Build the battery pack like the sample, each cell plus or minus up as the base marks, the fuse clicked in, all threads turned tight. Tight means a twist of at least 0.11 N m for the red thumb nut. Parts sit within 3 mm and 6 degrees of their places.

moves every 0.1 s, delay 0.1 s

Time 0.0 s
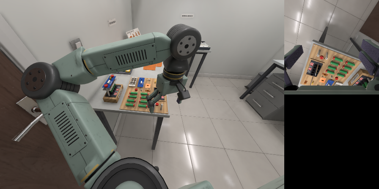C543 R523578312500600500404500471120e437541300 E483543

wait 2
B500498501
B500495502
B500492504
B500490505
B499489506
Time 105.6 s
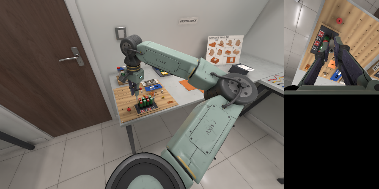C545 R489592345501600499426501567011e564551300 E504544

hold
R500507500
R500516500
R500527500
R500533500
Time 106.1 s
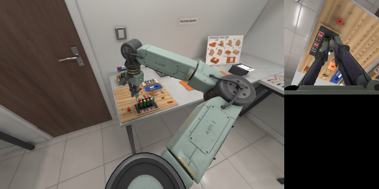C545 R489599345501600499425501567011e565554301 E504544

R500534500
R500531500
R500522500
R500513500
R500507500
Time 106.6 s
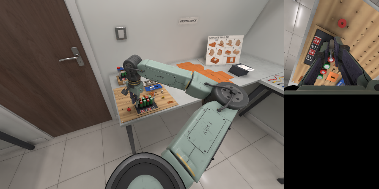C545 R489612345501600499426501567011e567560301 E504544

R500504500
hold
hold
hold
R500500500500500500510
R500500500500500500504
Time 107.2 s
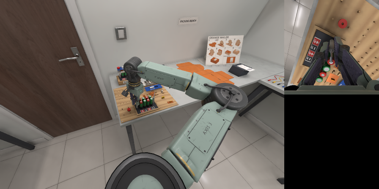C545 R489614345501600499426501567011e567561301 E504544

hold
hold
R500496500
R500488500
R500476500
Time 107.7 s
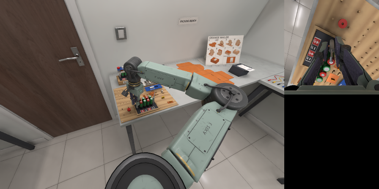C545 R489613345501600499426501567016e567561301 E504544

R500464500
R502459505500501500500
R505459513500503500500
R510473525500505500540
R515490538500507500540
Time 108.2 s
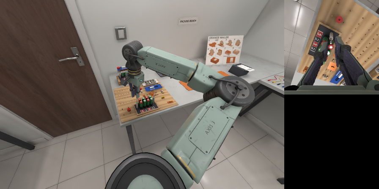C545 R490596347501600500427501568016e565553301 E504544

R518507546500509500540
R519517550500510500540
R519521550501510500500
R519521549501510500500
R519521549501510499500
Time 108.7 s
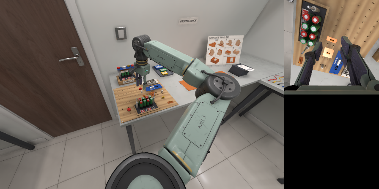C545 R500599373500600499440501580052e558556309 E504544

R519521550501510499500
R519521551502509500500
R519521549502509500500
R519521548501509500500
R518520545501509499500
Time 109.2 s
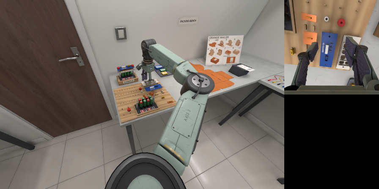C545 R510609399499600499455501589062e545562320 E504544

R514516536502507499500
R509511525502505499500
R506506516
R503504509501502499500
R502502504
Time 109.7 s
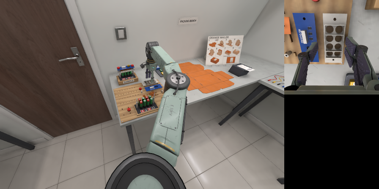C545 R515615413500600499463500593062e534565326 E504544

hold
hold
hold
R500508501
R499515501
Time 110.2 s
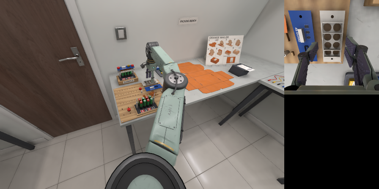C545 R515616414500600500464500593062e533565326 E504544

R499518501
R500513501
R500509500
R500505500
R500502500
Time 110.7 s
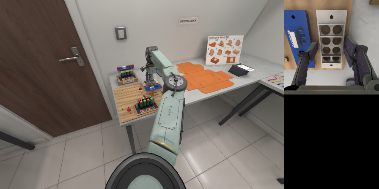C545 R515623414500600500464500593062e534569326 E504544

hold
R500500500500500501485
hold
hold
hold
hold
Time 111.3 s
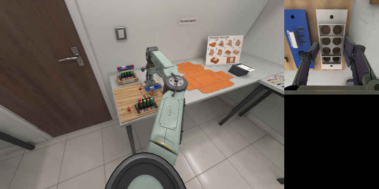C545 R515623414499600500464500593056e534569326 E504544

hold
R500495500
R500488500
R498478493
R496470482
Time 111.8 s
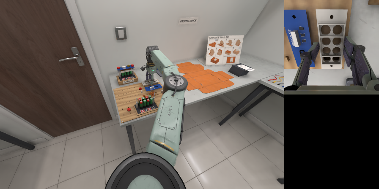C545 R515621414499600500464500593055e534568326 E504544

R495469469
R493476456500500500500
R492483448
R491485446
R490485446
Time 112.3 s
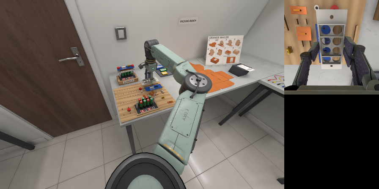C545 R512608397500600502464499593055e551560315 E504544

R490485446
R490484446
R490484446
R491486448
R492486451
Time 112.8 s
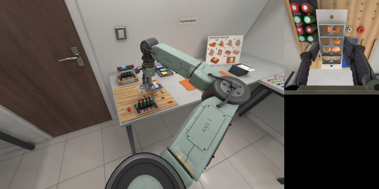C545 R507599366500600501464499593055e567553298 E504544

R493492462
R496502477
R498507490
R499507497
R500504499
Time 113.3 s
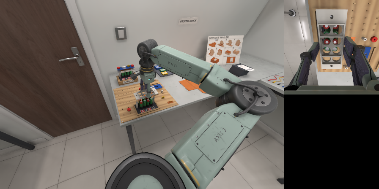C545 R504598351500600500464500593055e571553293 E504544

hold
R500500500
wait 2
R500501501
R500502501
R500504500
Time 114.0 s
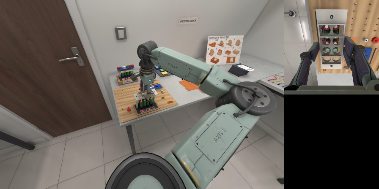C545 R504599352500600500464500593055e571553293 E504544

R500505500
R500506500
R500506500
R500506500
R500506500
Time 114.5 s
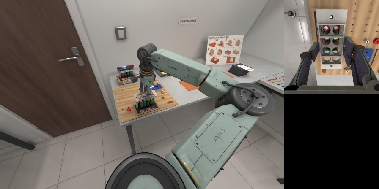C545 R504602352500600500464500593055e572554293 E504544

R500506500
R500505500
R500505500
R500506500
R500506500
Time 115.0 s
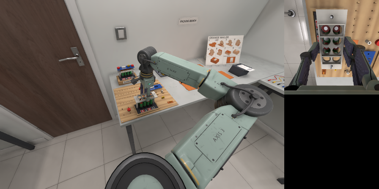C545 R504605352500600500464500593055e572556293 E504544

R500505500
R501505500
R501506500
R500506500
R500506500
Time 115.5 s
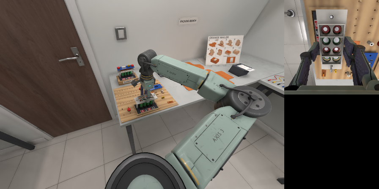C545 R504608352500600500464500593055e572557293 E504544

R500505500
R500504500
R500503500
hold
R500501500
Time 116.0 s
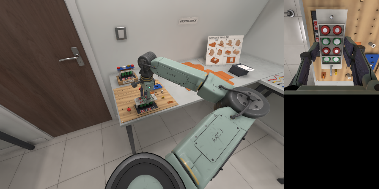C545 R504610352499600500464500593055e573558293 E504544

hold
hold
R500501500500500499510
R500501500500500499508
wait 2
R500496500
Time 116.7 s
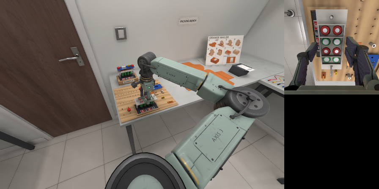C545 R504611352500600500464500593065e573558293 E504544

R500489500
R502478500
R507467501
R519468503500501500460
R534479506500502500460
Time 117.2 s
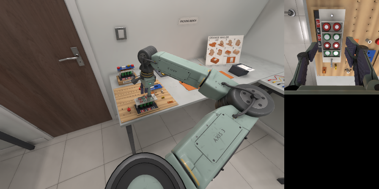C545 R505602352500600500464500593063e572554292 E504544

R546492508500503500460
R550501509500503500461
R551505509500503500500
R552506509500503500500
R551512508500503499500e508497481
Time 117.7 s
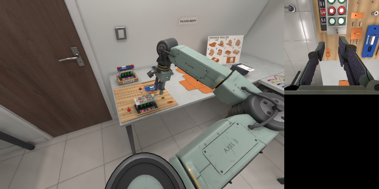C545 R528597356500600500469499595027e578555283 E504544

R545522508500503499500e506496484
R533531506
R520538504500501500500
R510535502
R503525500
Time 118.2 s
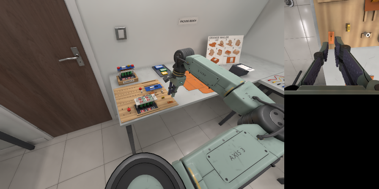C545 R549610359500600500473500596014e582559276 E504544

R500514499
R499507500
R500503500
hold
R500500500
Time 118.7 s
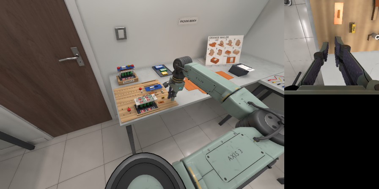C545 R549618360500600500473500596014e583563276 E504544

hold
hold
R498495500
R495492500
R486495500
R476500499
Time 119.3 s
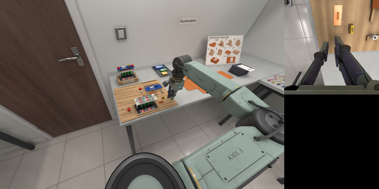C545 R548616360500600500473500596014e583562276 E504544

R469504499
R469505499
R477504499
R486502500
R492501500
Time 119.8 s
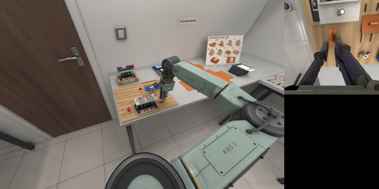C545 R534618359500600500473500596014e580561281 E504544

R496501500
hold
hold
hold
R500507500500501500500
R500513500
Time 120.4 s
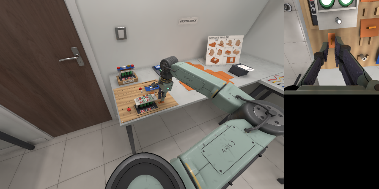C545 R533618359500600500473500596014e580562282 E504544

R500514500
R500511499
R500507499
R500504500
hold
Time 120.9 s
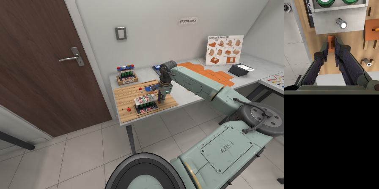C545 R533624359500600500474500596014e580564282 E504544

R500501500500500500486
hold
hold
hold
hold
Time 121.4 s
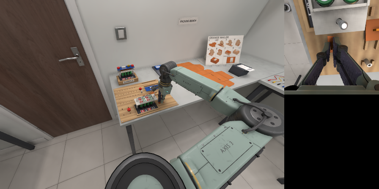C545 R533624359500600500474500596004e580565282 E504544

hold
R500498500
R500492500
R500483500
R500471500
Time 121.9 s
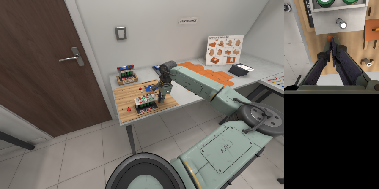C545 R532623359500600500474500596003e580564282 E504544

R500460500500501500500
R498455500500503500500
R495457499500506500500
R488465497500513500500
R482474495500520500500
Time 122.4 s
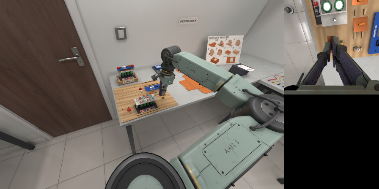C545 R531601358500600501480499598003e577552282 E504544

R478484494500524500500
R477492493499526500500
R477499493499527500500
R476502493500528500500
R475504493500528500500e496501508
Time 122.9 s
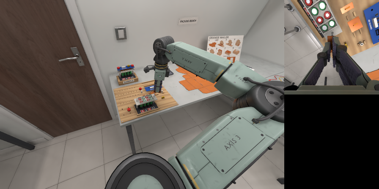C545 R521595355501600500521500598003e574545283 E504544

R475504493500528501500e497506510
R476505494500528501500e496504510
R476505494500528500500e496505511
R476505493500528500500e494502511
R475505493500528500500e494504512
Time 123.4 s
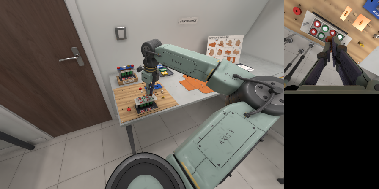C545 R506598351500600500570500571003e570546289 E504544

R477504493500527500500e495507513
R479506494500524500500e494503511
R486509496500517501500
R492511498500509501500
R497509499500504500500
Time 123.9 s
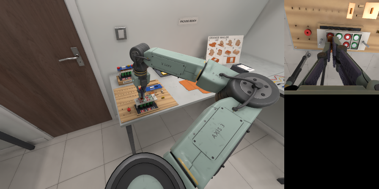C545 R496602348500600500593500538003e568547294 E504544

R499505500
R500502500
hold
hold
hold
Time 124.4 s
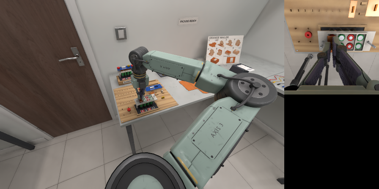C545 R496604348500600500593500536003e568547294 E504544

hold
R501502500
R501504501
R501505501
R500504500501500501500
R500504500
R500504500
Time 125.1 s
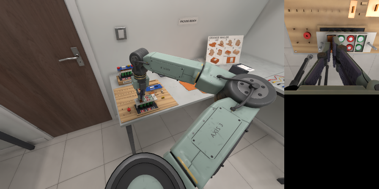C545 R496606348500600500593500536003e568548294 E504544

R500505500
hold
R500501500
R500500500
hold
hold
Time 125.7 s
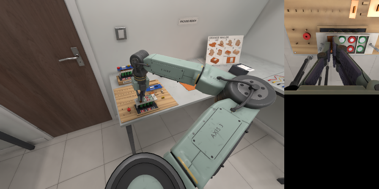C545 R496607348500600501593500536003e569549294 E504544

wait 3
R500500500500500500510
R500500500500500500506
hold
hold
R500498500
R500491501
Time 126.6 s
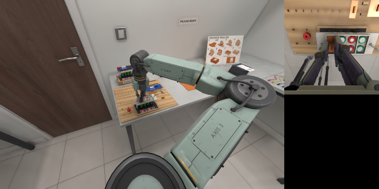C545 R496607348500600501593500536012e569549294 E504544

R502486504500500499500
R507488511501500496500
R514493521502500494503
R521501532504500491503
R526508540505500489500
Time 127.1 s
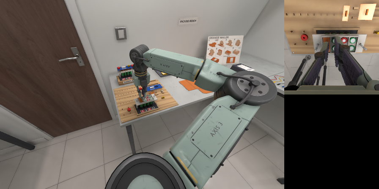C545 R499602353504600502593495536014e566546295 E504544

R527512543505500488500
R527514542505500488500
R522518534505500490500
R515520524504500493500
R508519513
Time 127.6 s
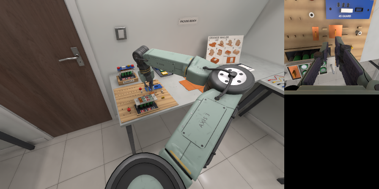C545 R513610375525596510590473534015e559546303 E504544

R503515505
R500509500
R499505500
hold
hold
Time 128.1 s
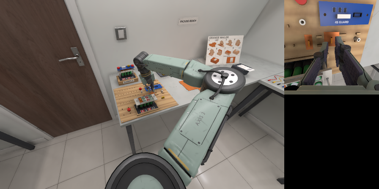C545 R514615377526596511590471534015e559548304 E504544

hold
R502505501
R503510502499500500500
R504514502498500500500
R504514502
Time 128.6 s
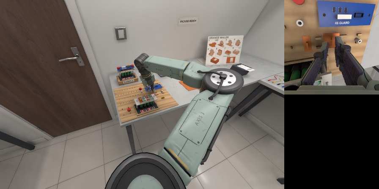C545 R515619378526596510590472534015e559550305 E504544

R503511501
R502508501
R501505501
hold
R500501500
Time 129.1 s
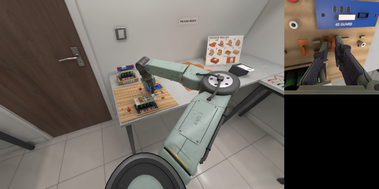C545 R516623378526596510590472534015e560552305 E504544

R500500500500500500485
hold
hold
hold
hold
hold
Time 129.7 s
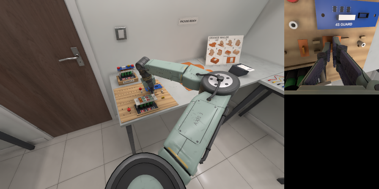C545 R516623378526596510590472534004e560552305 E504544

R500499499
R500493499
R500485500
R499474498499500501500
R497465493499500502500
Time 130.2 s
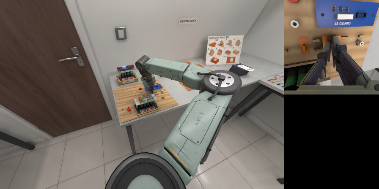C545 R516620378526596510590472535003e560551305 E504544

R493462484498501504500
R489464474497500507500
R485470466496500510500
R483475462496500511500
R482480461495500511500
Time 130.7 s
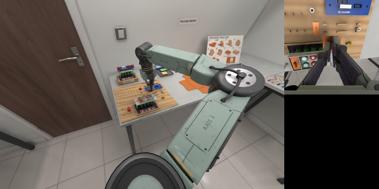C545 R512602368516598507592482535003e563543297 E504544

R483487464495500510500
R488502474496500508500
R493516484497500505500
R496519492
R498515497
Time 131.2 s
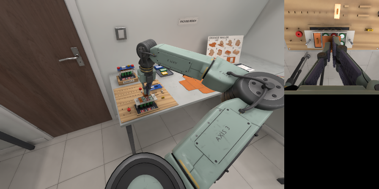C545 R505599352502600501593498536003e569545290 E504544

R500509500500500501500
R500505500
R500502500
hold
hold
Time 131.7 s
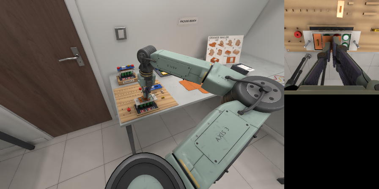C545 R504604351500600500593500536003e570547290 E504544

hold
R500501500
R500503501
R500504501
R500505501
R500505500
R500505500
